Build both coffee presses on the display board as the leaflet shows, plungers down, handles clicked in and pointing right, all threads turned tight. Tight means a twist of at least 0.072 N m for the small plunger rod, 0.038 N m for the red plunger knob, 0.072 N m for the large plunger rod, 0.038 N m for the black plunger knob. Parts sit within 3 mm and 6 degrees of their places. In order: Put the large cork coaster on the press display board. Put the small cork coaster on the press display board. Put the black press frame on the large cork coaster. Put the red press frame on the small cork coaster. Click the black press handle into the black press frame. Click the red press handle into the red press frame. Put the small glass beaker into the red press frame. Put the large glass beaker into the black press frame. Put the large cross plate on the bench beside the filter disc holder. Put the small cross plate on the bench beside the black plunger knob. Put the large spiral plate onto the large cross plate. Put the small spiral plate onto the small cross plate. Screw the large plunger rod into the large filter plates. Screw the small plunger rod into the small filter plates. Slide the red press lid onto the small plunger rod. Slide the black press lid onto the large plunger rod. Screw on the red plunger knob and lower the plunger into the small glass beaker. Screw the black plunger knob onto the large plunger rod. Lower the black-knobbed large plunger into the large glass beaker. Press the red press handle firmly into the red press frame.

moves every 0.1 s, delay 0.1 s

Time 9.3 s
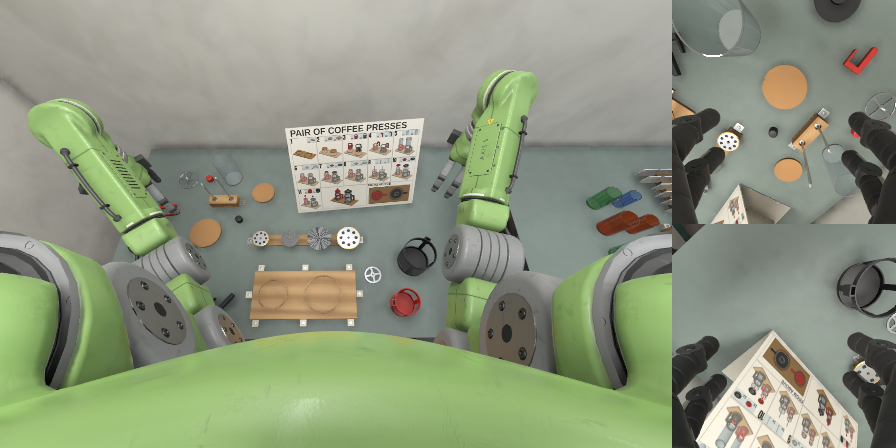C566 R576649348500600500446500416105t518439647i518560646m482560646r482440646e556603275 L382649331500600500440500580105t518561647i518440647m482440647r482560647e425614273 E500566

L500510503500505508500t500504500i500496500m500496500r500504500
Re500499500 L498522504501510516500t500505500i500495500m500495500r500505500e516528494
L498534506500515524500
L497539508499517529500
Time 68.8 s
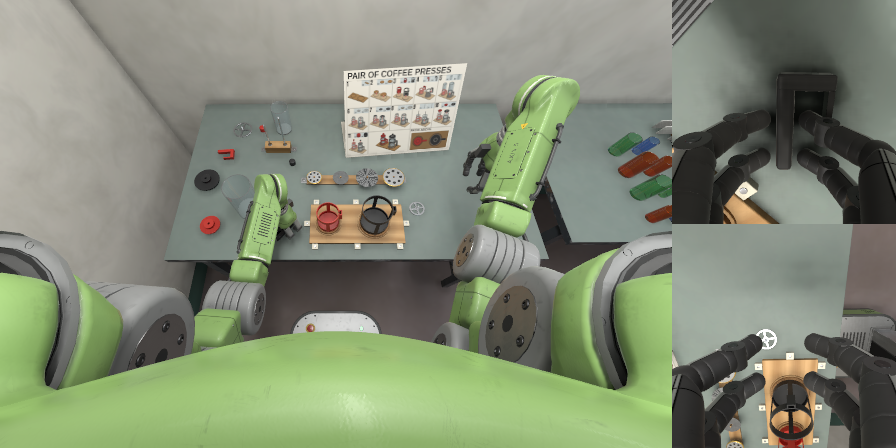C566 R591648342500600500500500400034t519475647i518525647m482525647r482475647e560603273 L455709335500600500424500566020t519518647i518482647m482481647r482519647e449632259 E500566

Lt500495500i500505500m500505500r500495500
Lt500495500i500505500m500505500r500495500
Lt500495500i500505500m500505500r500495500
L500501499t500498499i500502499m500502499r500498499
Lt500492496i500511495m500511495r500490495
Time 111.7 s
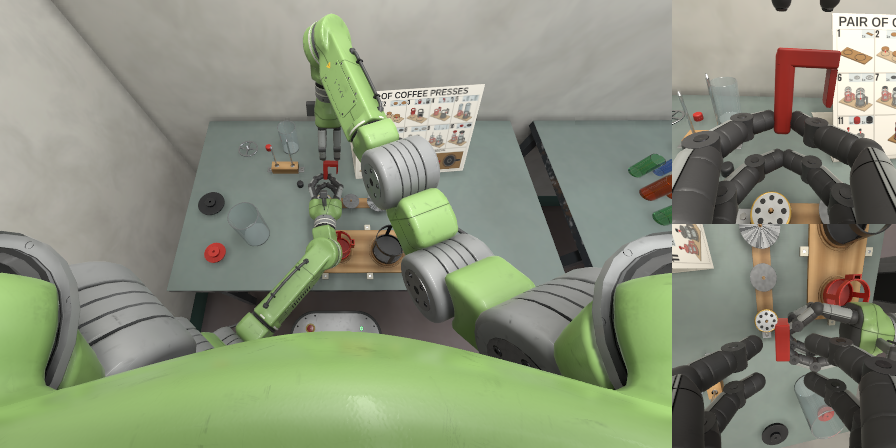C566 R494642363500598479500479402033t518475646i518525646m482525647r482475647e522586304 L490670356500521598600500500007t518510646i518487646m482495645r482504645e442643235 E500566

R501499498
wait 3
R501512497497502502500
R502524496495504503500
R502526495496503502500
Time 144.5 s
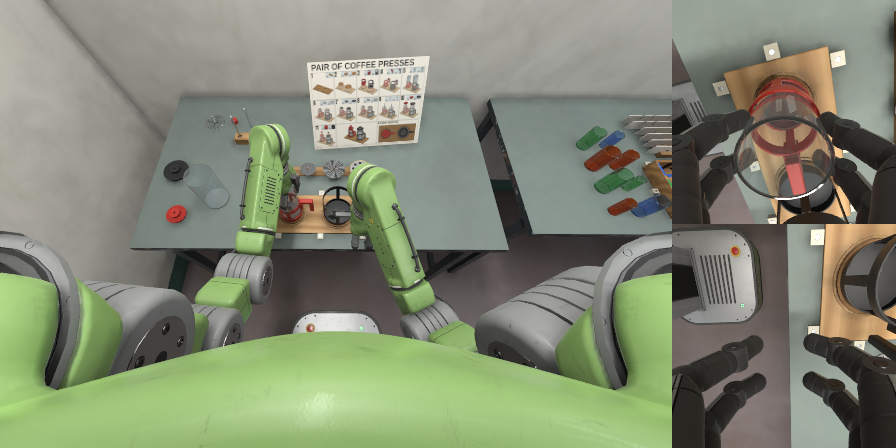C566 R515672314500600500502500600032t518476646i518524647m482524647r482476646e544638248 L459682349499600500527501596054t518535646i518466646m482466646r482534646e451633273 E500566

Li502523494m502523494r502477494
Li502523494m502523494r502477494
Li502523494m502523494r502477494
Li502523494m502523494r502477494
Li502523494m502523494r502477494
Li502523494m502523494r502477494
L500498498i502523494m502523494r502477494
Li502523494m502523494r502477494
Li502523494m502523494r502477494
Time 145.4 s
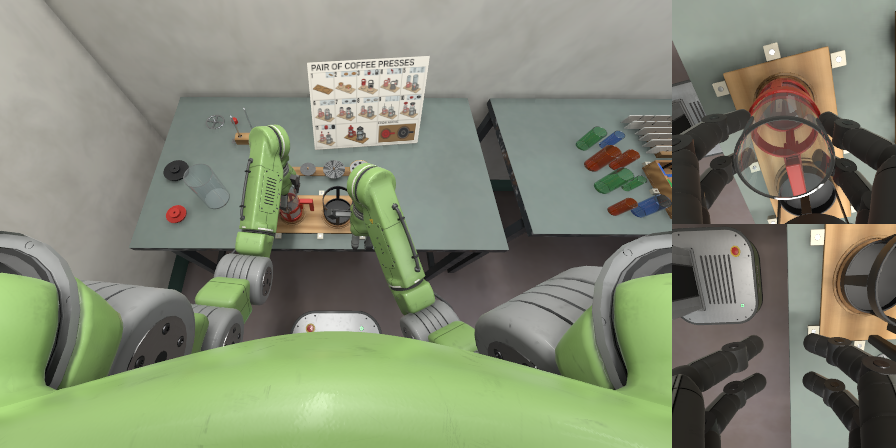C566 R515672314500600500502500600032t518476646i518524647m482524647r482476646e544638248 L459682349499600500527500596054t518535646i518466646m482466646r482534646e451633273 E500566

Li502523494m502523494r502477494
L500500499i502523494m502523494r502477494
L501502499i502523494m502523494r502477494
L501503500i502523494m502523494r502477494
L501504500i502523494m502523494r502477494
L501504500t500489498i502518496m502518496r502482496
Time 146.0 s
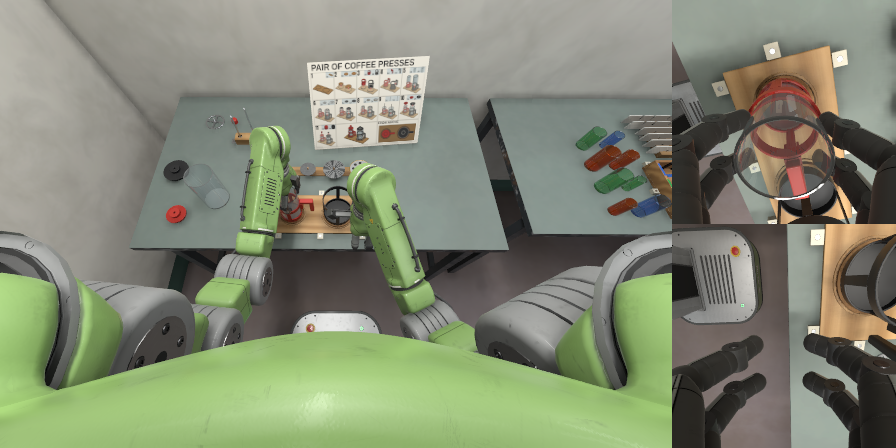C566 R515672314500600500502500600032t518476646i518524647m482524647r482476646e544638248 L459683349499600500527501596054t518535646i518466646m482466646r482534646e451633273 E500566

L501503499t500496499i501506499m501506499r501494499
Lt500501500i500499500m500499500r500501500
Lt500501500i500499500m500499500r500501500
Lt500502500i500499500m500499500r500501500
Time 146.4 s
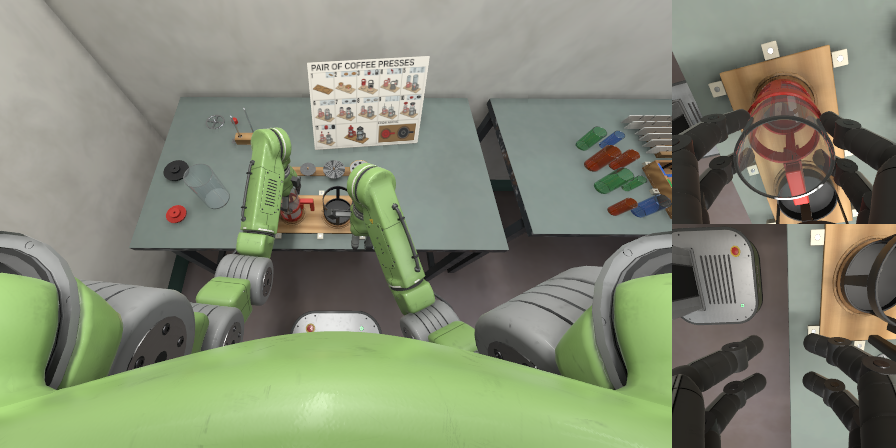C566 R515672314500600500502500600032t518476646i518524647m482524647r482476646e544638248 L459684349499600500527500596056t518536646i518464646m482465646r482536646e451633273 E500566

Lt500502500i500498500m500498500r500502500
Lt500505500i500494500m500494500r500506500
Lt500507500i500492500m500492500r500508500
Lt500505500i500494500r500506500
hold
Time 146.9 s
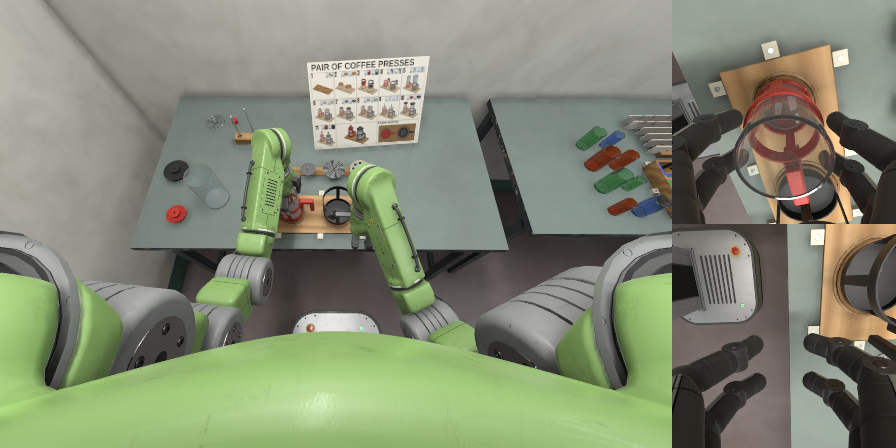C566 R515672314500600500502500600032t518476646i518524647m482524647r482476646e544638248 L459684349499600500527500596070t518543646i518457646m482458646r482543646e451633273 E500566

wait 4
L500499499
hold
L500497499
L500492499
L500484499t500502500i500498500m500498500r500502500
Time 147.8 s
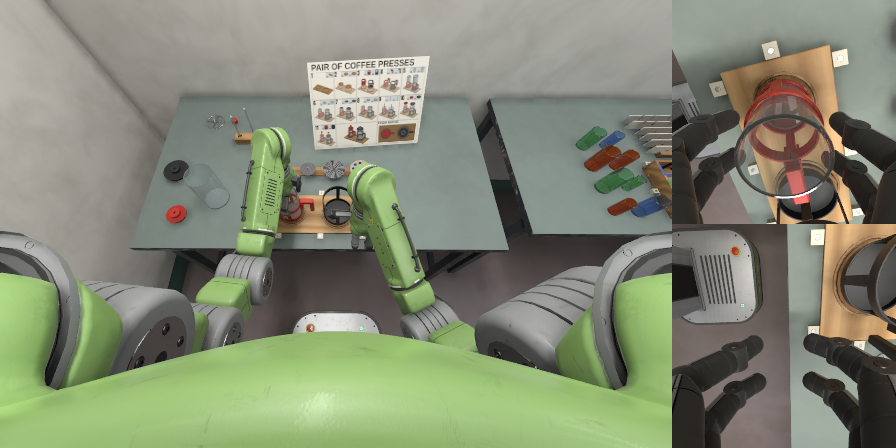C566 R515672314500600500502500600032t518476646i518524647m482524647r482476646e544638248 L459684349499600500527500596072t518544646i518456646m482456646r482544646e451633273 E500566

L500472500t500508500i500492500m500492500r500508500
L498463500t500513500i500487500m500487500r500513500
L489463501
L478468504i500494500m500494500r500506500
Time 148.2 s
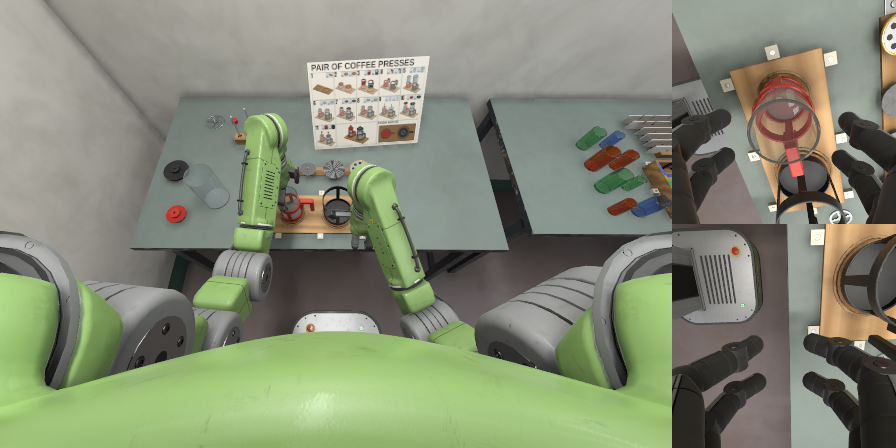C566 R515672314500600500502500600032t518476646i518524647m482524647r482476646e544638248 L459672349499600500527500596092t518554646i518446646m482446646r482554646e451630274 E500566

L462480508
L448489511
L441496512
L439497512500500500500
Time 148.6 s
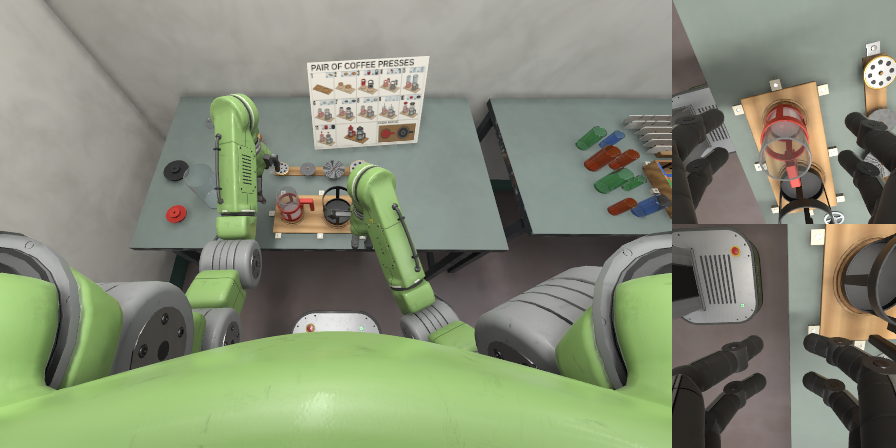C566 R515672314500600500502500600032t518476646i518524647m482524647r482476646e544638248 L442665353500600500527500596099t518557646i518443646m482443646r482557646e447625279 E500566

L439496512
L440496512
L440495513
L440496512
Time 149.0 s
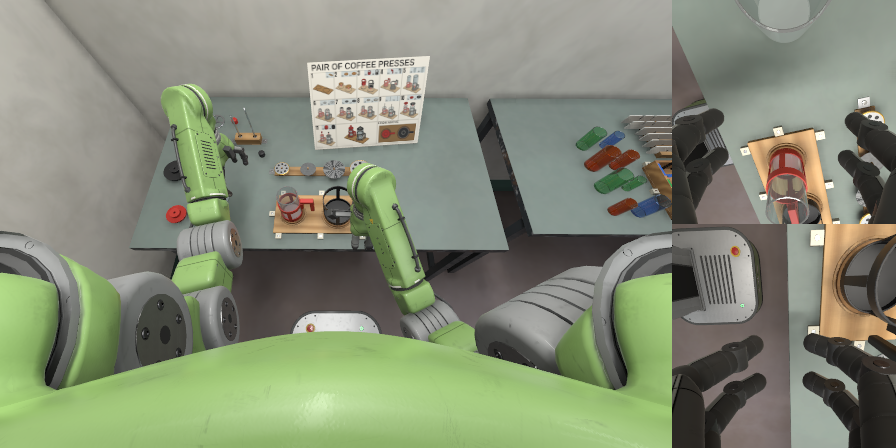C566 R515672314500600500502500600032t518476646i518524647m482524647r482476646e544638248 L417664358500600499527501596099t518557646i518443646m482443646r482557646e437621286 E500566

L441496512501500500500
L445498511
L458503509
L473508505
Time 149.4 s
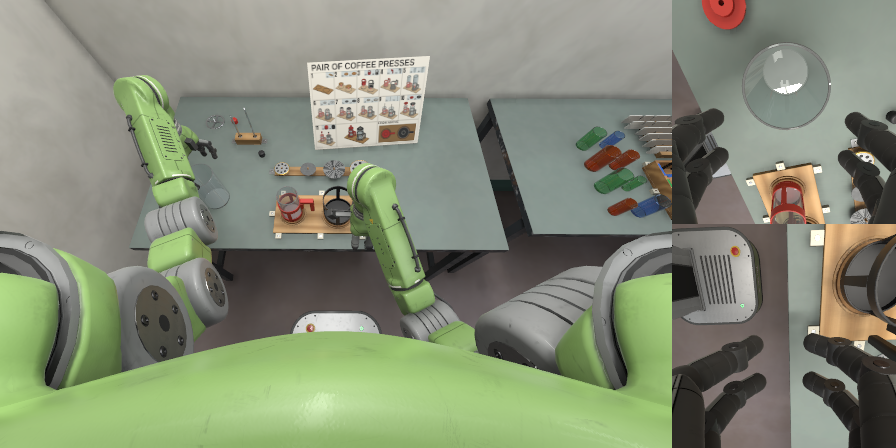C566 R515672313500600500502500600032t518476646i518524647m482524647r482476646e544638248 L393663364501600499528500596099t518557646i518443646m482443646r482557646e425614294 E500566

L489507502
hold
L502499499
hold
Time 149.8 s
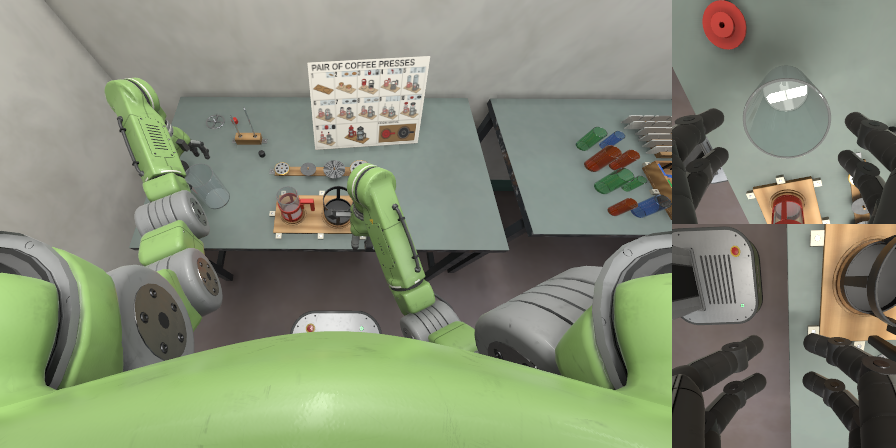C566 R515672313500600500502500600032t518476646i518524647m482524647r482476646e544638247 L388665365501600500528500596099t518557646i518443646m482443646r482557646e422613296 E500566

L501501499
L501511500500500501500
L501522502
L502529501
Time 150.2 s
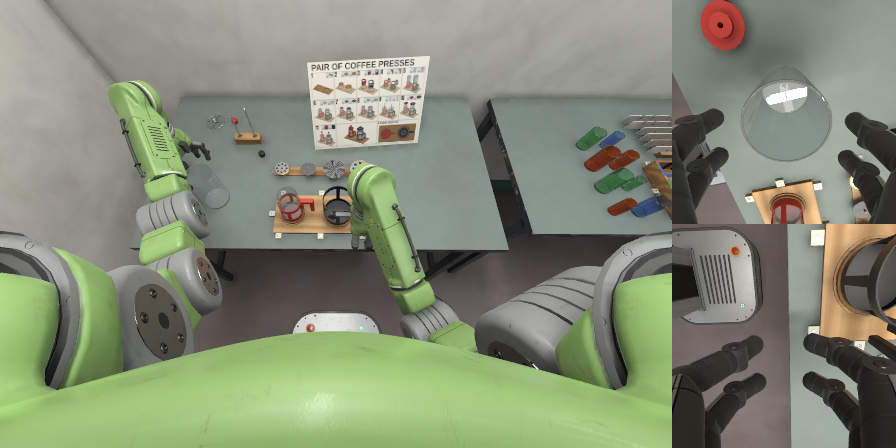C566 R515672313500600500502500600032t518476646i518524647m482524647r482476646e544638248 L388668365500600500528500596099t518557646i518443646m482443646r482557646e422613296 E500566

L502529500501500501500
L501524498
L501515499
L501507499
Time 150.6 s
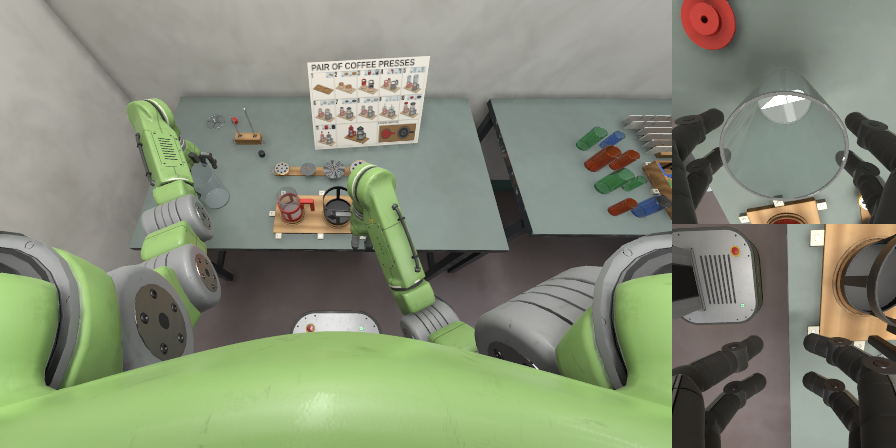C566 R515672313500600500502500600032t518476646i518524647m482524647r482476646e544638247 L388680365499600500528500596099t518557646i518443646m482443646r482557646e422616296 E500566

hold
hold
L501498499t500495500i500503500m500504500r500497500
Lt500490500i500509500m500509500r500491500
Lt500487500i500512500m500513500r500487500
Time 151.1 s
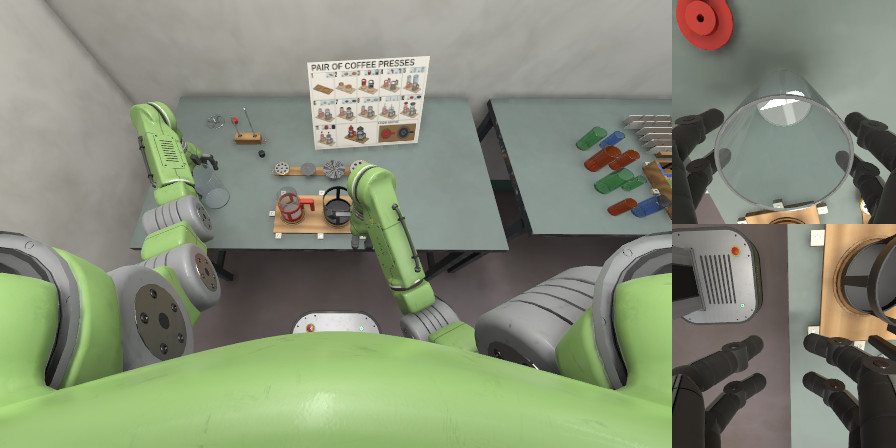C566 R515672313500600500502500600032t518476646i518524647m482524647r482476646e544638248 L388681366499600500528500596097t518556646i518443646m482444646r482557646e422616296 E500566

Li500512500m500512500r500488500
Lt500506500i500501500m500501500r500499500
Lt500499500i500510500m500511500r500491500
Lt500490500i500521499m500521499r500480499
Lt500483500i500529497m500529497r500471497
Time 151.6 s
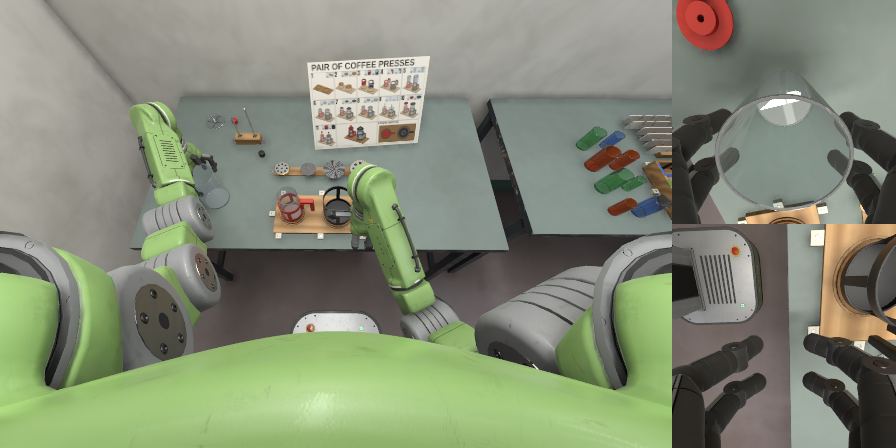C566 R515672313500600500502500600032t518476646i518524647m482524647r482476646e544638248 L388681366499600500528500596085t518551647i518451646m482452646r482549646e422617295 E500566

Lr500470497
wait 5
L502498499
hold
hold
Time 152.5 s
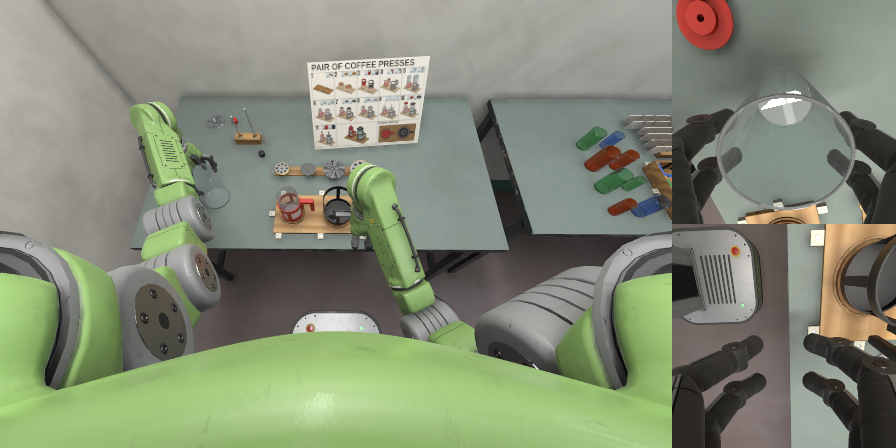C566 R515672313500600500502500600032t518476646i518524647m482524647r482476646e544638248 L389681366499600500528500596081t519550647i518453647m482454646r482548647e423617295 E500566

hold
L501492499
L503485499
L514479500
L529477500
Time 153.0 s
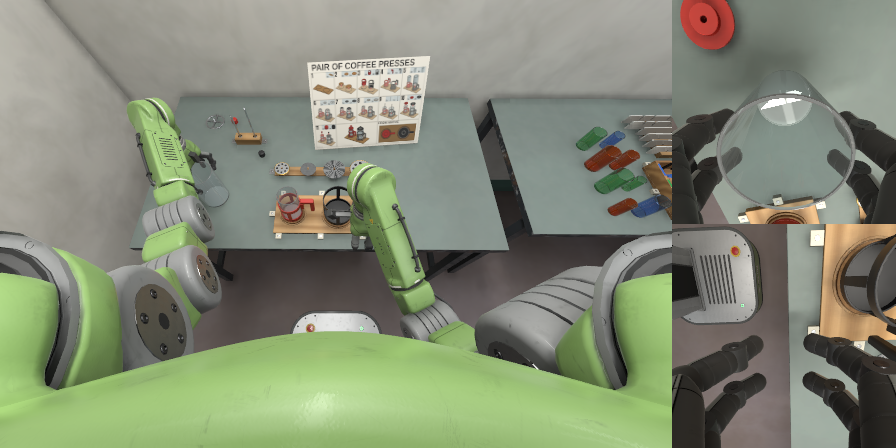C566 R515672313500600500502500600032t518476646i518524647m482524647r482476646e544638247 L389677366499600500527500596081t519550647i518453647m482454646r482548647e423616295 E500566

L543473502
L553470503
L558469503
L559468503
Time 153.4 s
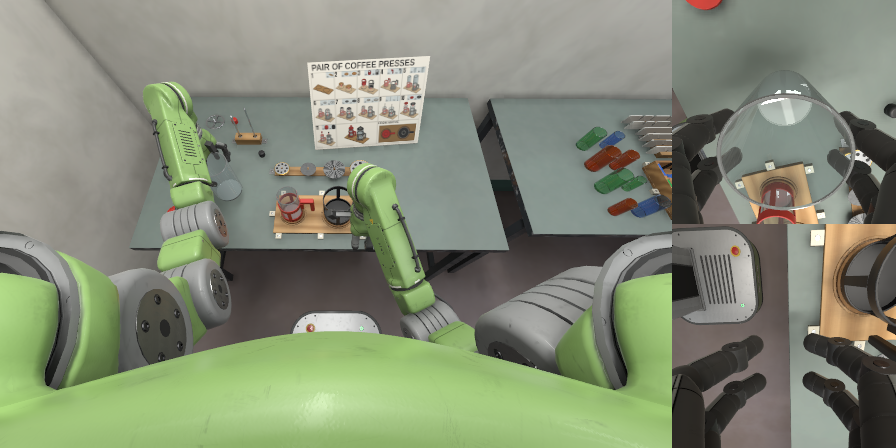C566 R515672313500600500502500600032t518476646i518524647m482524647r482476646e544638247 L407667367499600501528500596081t519550647i518453647m482454646r482548647e430618294 E500566

L558469503499500499500
L558468504
L558469503
Re500501501 L558469503e523479505
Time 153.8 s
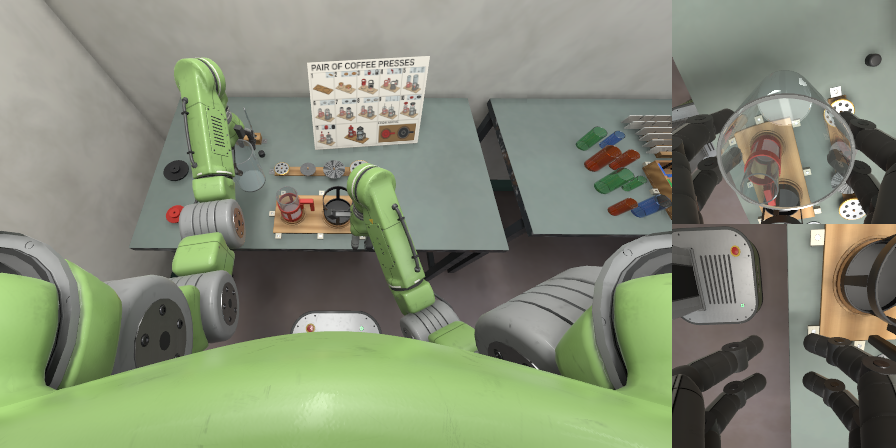C566 R515672313500600500502500600032t518476646i518524647m482524647r482476646e544638248 L430655368499600500527500596081t519550647i518453647m482454646r482548647e440615294 E500566

L558471503
L555474503
L544484501
L535491501
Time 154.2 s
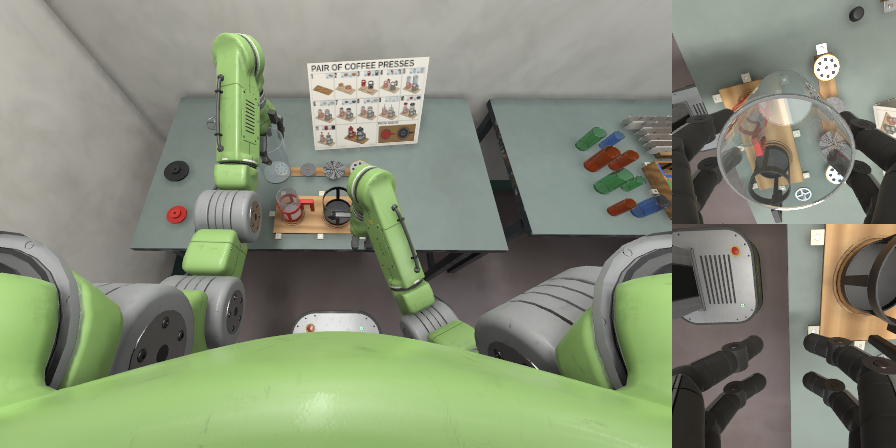C566 R515673313500600500502500600032t518476646i518524647m482524647r482476646e544638248 L453645370499600500528500596081t519550647i518453647m482454646r482548647e449608296 E500566

L540497502
L550500503
L559502503
L563503503
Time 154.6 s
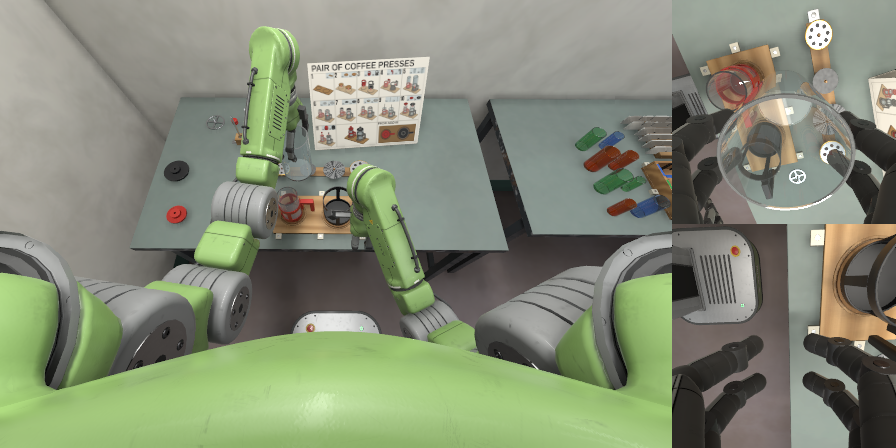C566 R515673313500600500502500600032t518476646i518524647m482524647r482476646e544638247 L471645371499600500527501596081t519550647i518453647m482454646r482548647e457606299 E500566

L564503503501500499500
L562503502
L552502502
L539501501
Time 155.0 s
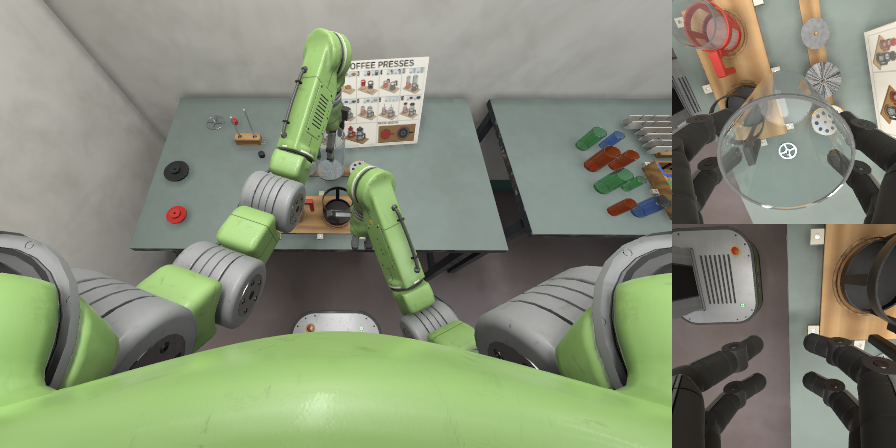C566 R515673313500600500502500600032t518476646i518524647m482524647r482476646e543638247 L496647372499600500527500596081t519550647i518453647m482454646r482548647e469606302 E500566

L520500500
L506499499
L499498499500500499500
hold
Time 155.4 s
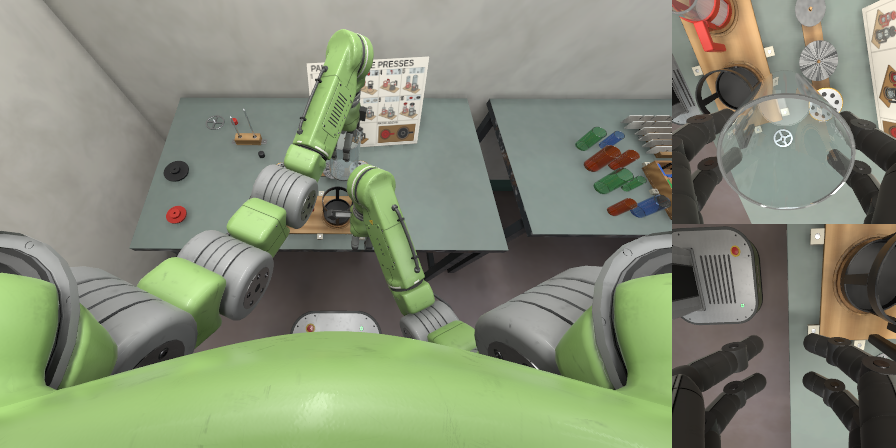C566 R515673313500600500502500600032t518476646i518524647m482524647r482476646e543638247 L504647373500600500527500596081t519550647i518453647m482454646r482548647e474604304 E500566

hold
hold
hold
L499498498
L498498498
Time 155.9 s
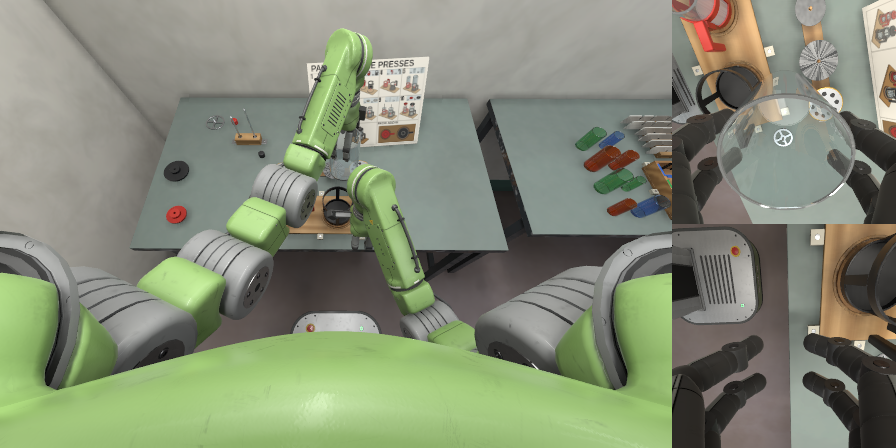C566 R515673313500600500502500600032t518476646i518524647m482524647r482476646e544638247 L504647373500600500527500596081t519550647i518453647m482454646r482548647e474604304 E500566

hold
hold
hold
L497499486502500500500
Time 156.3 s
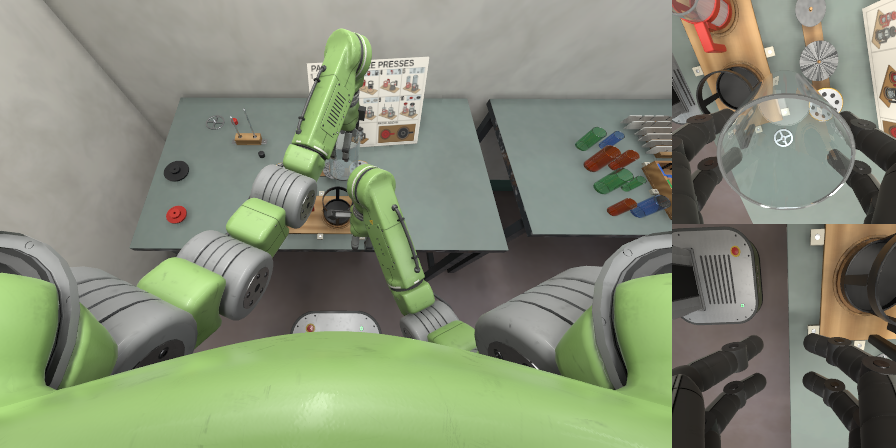C566 R515673313500600500502500600032t518476646i518524647m482524647r482476646e544638247 L504647373500600500527500596081t519550647i518453647m482454646r482548647e474604304 E500566

L495500472504500500500
L493501459506500501500
L493500455507500501500e489524458
L492500453506500501500
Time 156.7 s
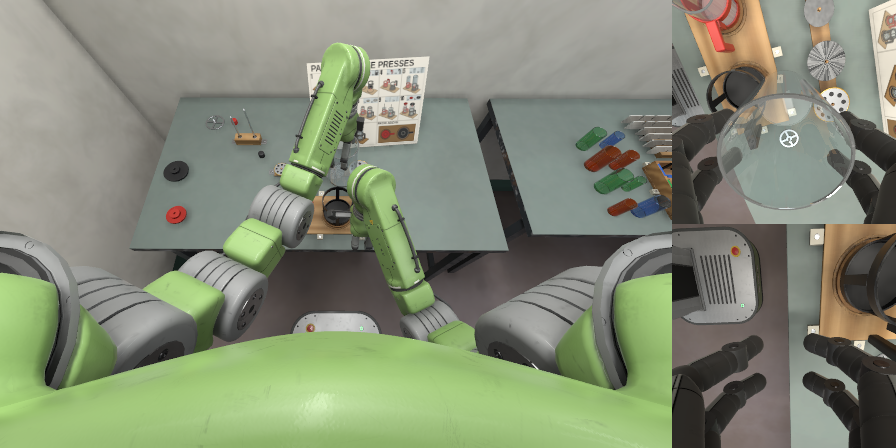C567 R515673313500600500502500600032t518476646i518524647m482524647r482476646e544638247 L502648364500600505527495596081t519550647i518453647m482454646r482548647e472611294 E500566

L493501455505500501500
L494504464504500501500
L497507475502500500500
L498509486501500500500
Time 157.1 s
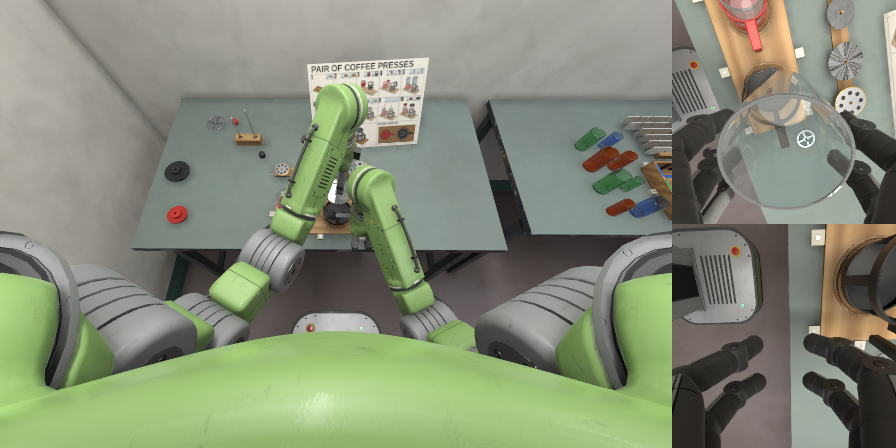C566 R515674314500600500502500600032t518476646i518524647m482524647r482476646e544639248 L500649348500599514527487595081t519550647i518453647m482454646r482548647e467620278 E500566

L499509494
L500508496
L500506496
L500505496
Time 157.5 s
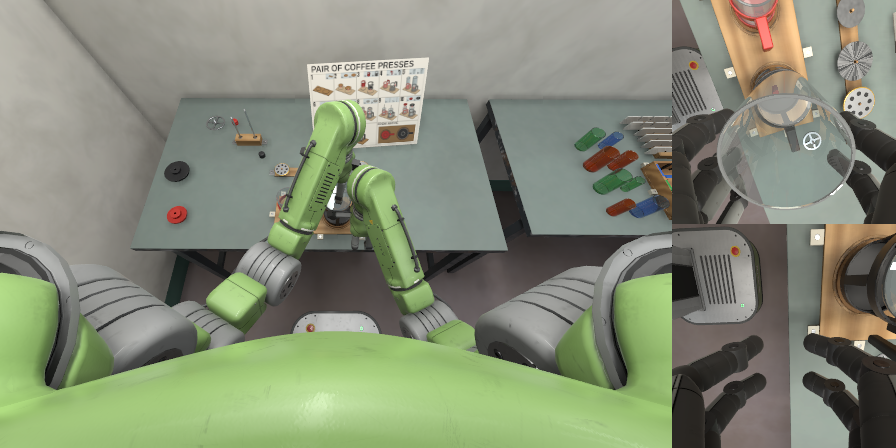C566 R515674314500600500502500600032t518476646i518524647m482524647r482476646e544639248 L499653344500599515527486595081t519550647i518453647m482454646r482548647e465624273 E500566

L499504497499500500500
L500503502496500500500
L500503508493500500500
L500502512491500500500
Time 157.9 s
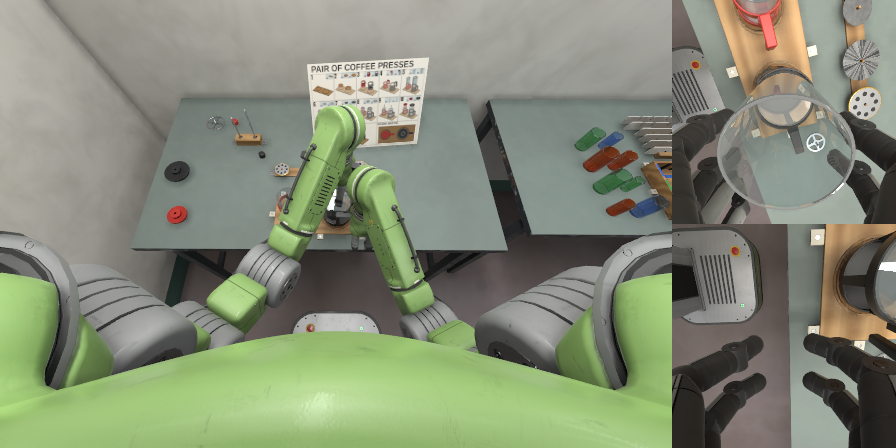C566 R515674314500600500502500600032t518476646i518524647m482524647r482476646e544639248 L499655344499599512528488595081t519550647i518453647m482454646r482548647e465624274 E500566

L500502512491500500500
L500500507494500500500
hold
hold
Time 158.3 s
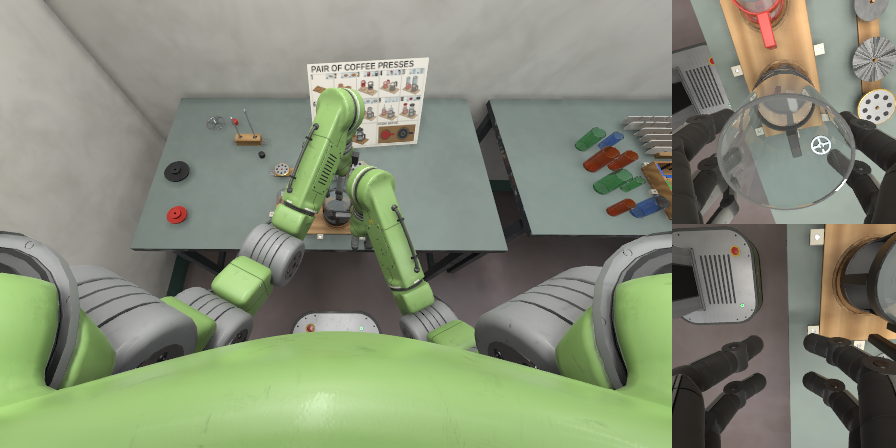C566 R515674313500600500502500600032t518476646i518524647m482524647r482476646e544639247 L499657348499600500528500596081t519550647i518453647m482454646r482548647e467619282 E500566

hold
Li501526497m501526497r501471496
Li501526497m501526497r501471496
L500500500i501526497m501526497r501471496
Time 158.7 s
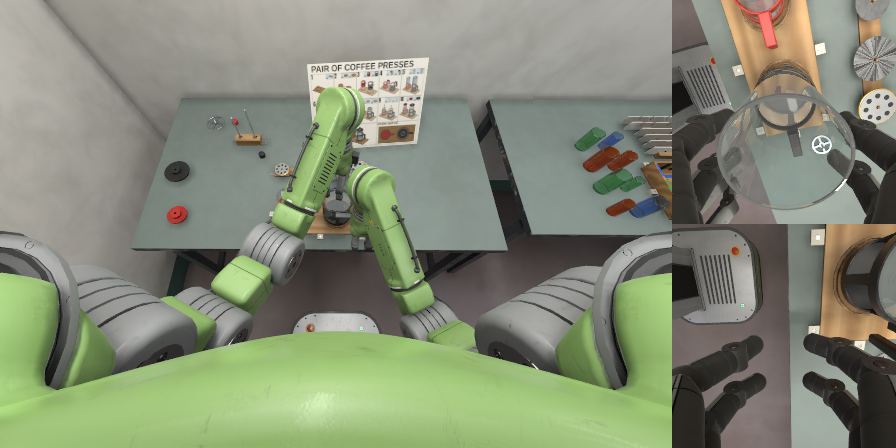C566 R515673314500600500502500600032t518476646i518524647m482524647r482476646e544639248 L499657348499600500528500596081t519550647i518453647m482454646r482548647e467619282 E500566

Li501526497m501526496r501471496
Li501526497m501526496r501471496
Li501526497m501526497r501471496
Li501526497m501526497r501471496
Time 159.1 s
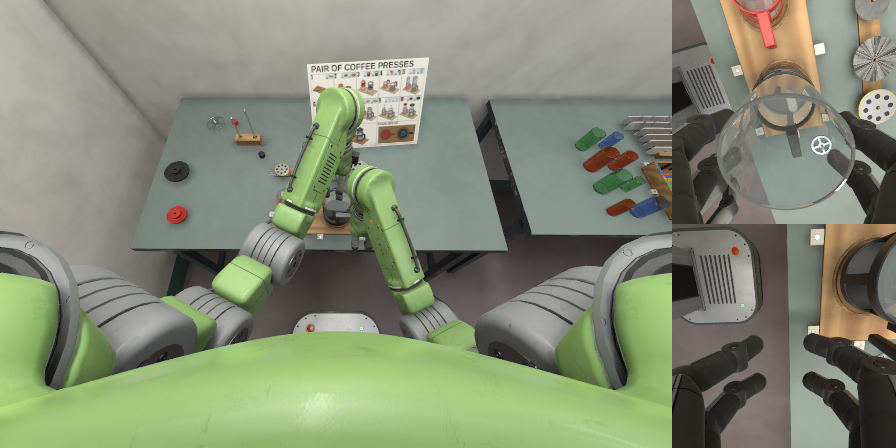C566 R515674313500600500502500600032t518476646i518524647m482524647r482476646e544639247 L499657348499600500528500596081t519550647i518453647m482454646r482548647e467619282 E500566

Lt499485499i501526497m501526496r501471496
L499504499i501526497m501526496r501471496
L499513499i501526497m501526496r501471496
L499520499i501526497m501526496r501471496e498508497
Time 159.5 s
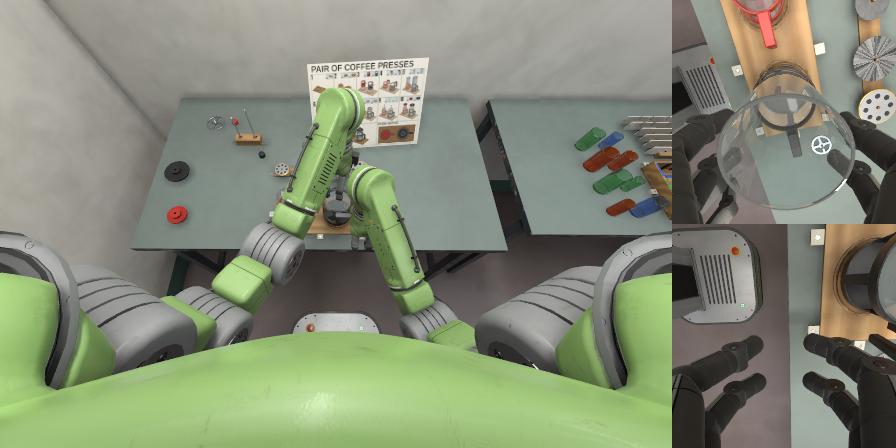C566 R515674314500600500502500600032t518476646i518524647m482524647r482476646e544639248 L499658348499600500528500596081t518550647i518453647m482454646r482548647e467620282 E500566

L500523499i501526497m501526496r501471496e498508496
L500523499i501526497m501526496r501471496
L500523499i501526497m501526496r501471496
L500518499i501526497m501526496r501471496
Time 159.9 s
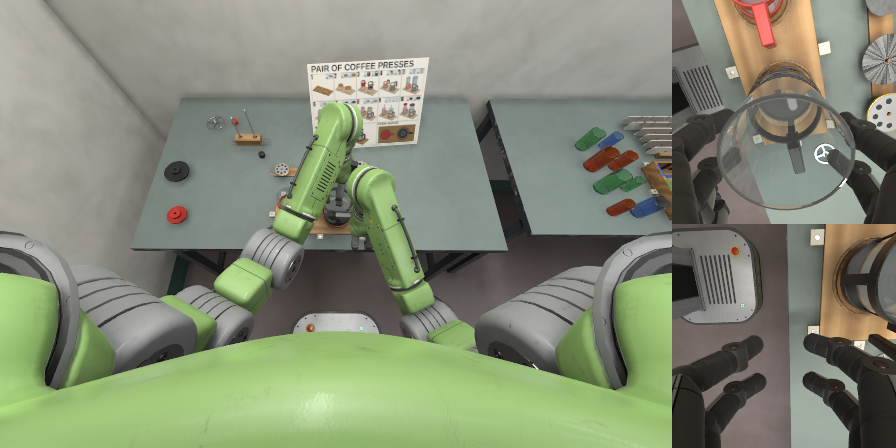C566 R515673313500600500502500600032t518476646i518524647m482524647r482476646e544639248 L499667348499600500528500596081t518550647i518453647m482454646r482548647e467623280 E500566

L500513498i501526497m501526496r501471496
L499508498i501526497m501526496r501471496
L499505499i501526497m501526496r501471496
L499503499i501526497m501526496r501471496
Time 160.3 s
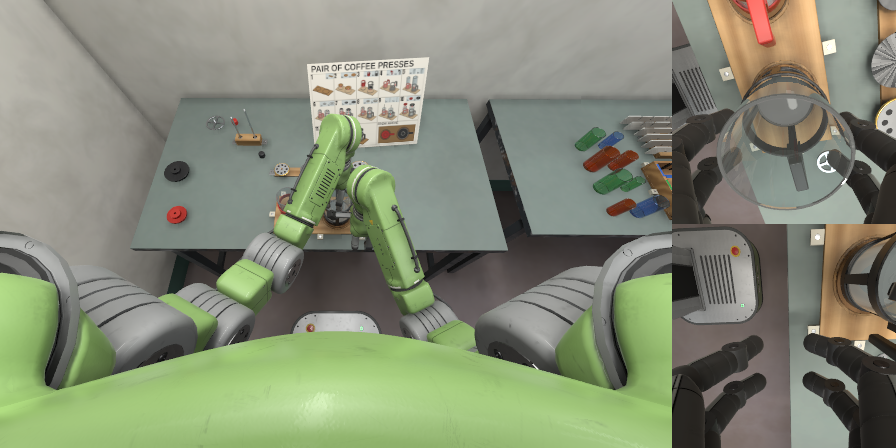C566 R515673313500600500502500600032t518476646i518524647m482524647r482476646e544639248 L499674348499600500528500596081t518550647i518453647m482454646r482548647e466626279 E500566

L500501499i501526497m501526496r501471496
Li501526497m501526496r501471496
Li501526497m501526496r501471496
Li501526497m501526496r501471496
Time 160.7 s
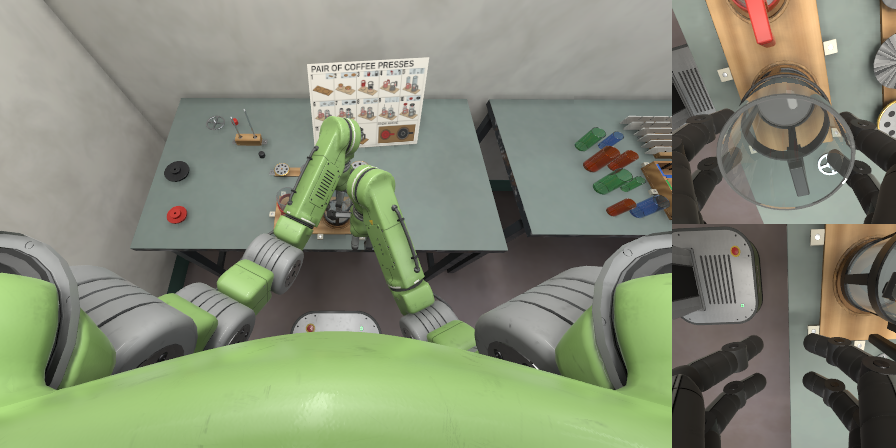C566 R515673313500600500502500600032t518476646i518524647m482524647r482476646e544639248 L499675348499600500528500596081t518550647i518453647m482454646r482548647e466627279 E500566

Li501526497m501526496r501471496
Li501526497m501526496r501471496
L499498499i501526497m501526496r501471496
Li501526497m501526496r501471496
Li501526497m501526496r501471496
L500498498i501526497m501526496r501471496
Li501526497m501526496r501471496
Li501526497m501526496r501471496
L500501500i501526497m501526496r501471496
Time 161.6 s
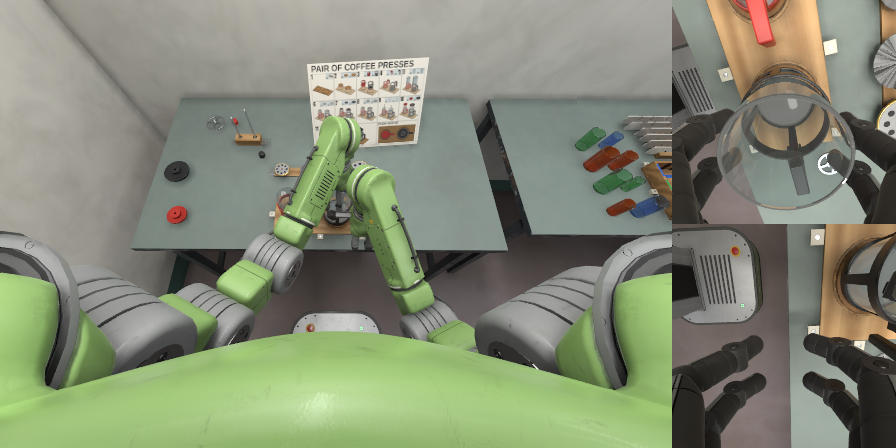C566 R515673313500600500502500600032t518476646i518524647m482524647r482476646e544639248 L499675348499600500528500596081t518550647i518453647m482454646r482548647e466627279 E500566

L500503500i501526497m501526496r501471496
L500504500i501526497m501526496r501471496
L501505499t500489500i501520498m501520498r501478498
Lt500496500i500507500m500507500r500492500
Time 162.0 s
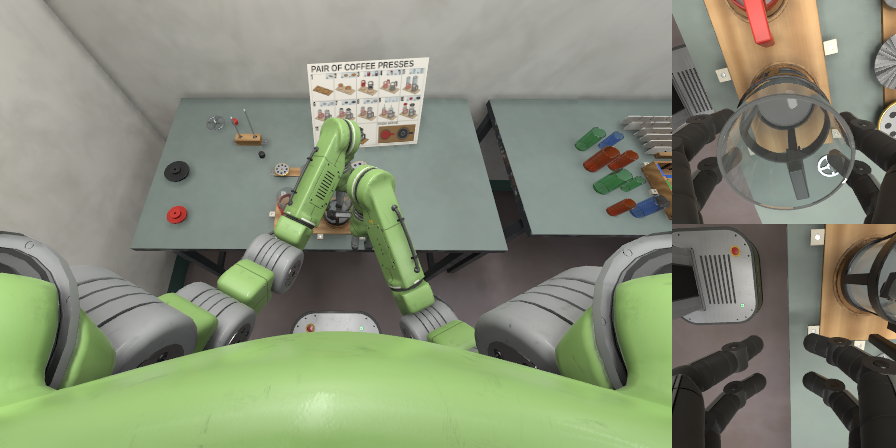C566 R515673313500600500502500600032t518476646i518524647m482524647r482476646e544639248 L499676348499600500527500596081t518550647i518453647m482454646r482548647e466627279 E500566

L500500499t500501500i500499500m500499500r500501500
Lt500501500i500499500m500499500r500501500
Lt500502500i500498500m500499500r500501500
Lt500502500i500498500m500498500r500502500
Lt500505500i500494500m500493500r500505500
Lt500506500i500492500m500490500r500508500
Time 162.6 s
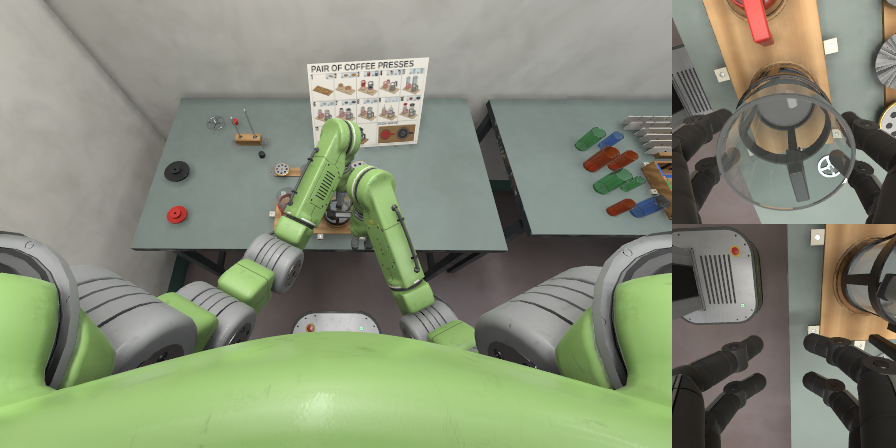C566 R515673314500600500502500600032t518476646i518524647m482524647r482476646e544639248 L500677348499600500528500596087t519553647i518450647m482452646r482551646e466627279 E500566

Lt500504500i500494500m500493500r500505500
Lt500501500
hold
hold
hold
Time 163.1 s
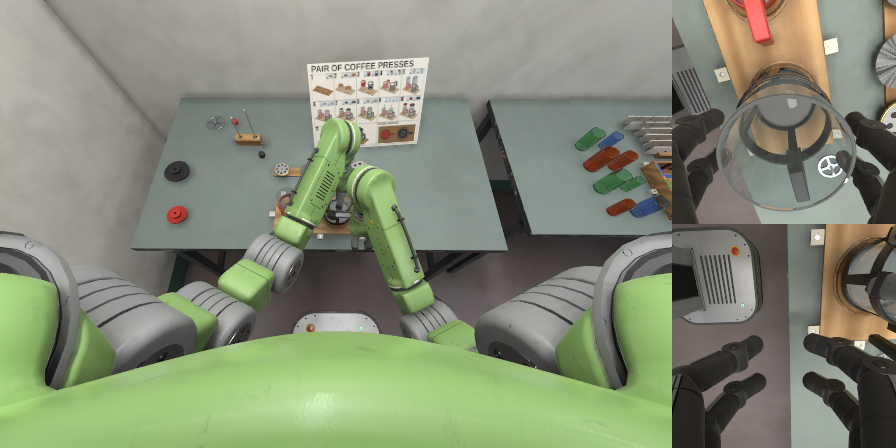C566 R515673314500600500502500600032t518476646i518524647m482524647r482476646e544639248 L500677348499600500528500596098t519557647i518443647m482443647r482557647e466627279 E500566

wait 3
R500498499t500497500i500503500m500503500r500497500
R500488499t500491500i500509500m500509500r500491500
R500478499t500486500i500514500m500514500r500486500 L499498499
R499473498t500484500i500517500m500517500r500483500 L500493499
R499474498t500483500i500518500m500518500r500482500 L500487499
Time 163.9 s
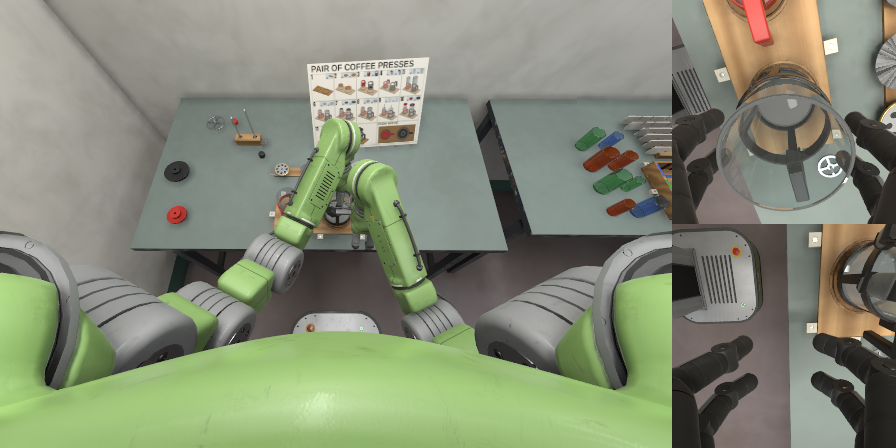C566 R515668313500600500502500600054t518465646i518534647m482534647r482466646e544634248 L499677348499600500527500596098t519557647i518443647m482443647r482557647e466627279 E500566

R499483499t500484500i500517500m500517500r500483500 L500479499
L499473499t500495500i500503500m500503500r500497500
L499471499t500490500i500508500m500509500r500491500
L500475499t500488500i500512500m500512500r500488500
